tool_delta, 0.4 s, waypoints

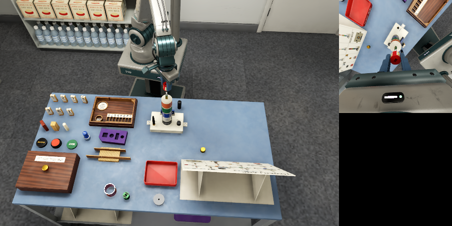R -14 907 715, 0 100 0, -59 0 81, 27. Base. Camera 1234, 0 84 54, 100 0 0

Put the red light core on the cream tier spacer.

R499501525500500500490 B500500500
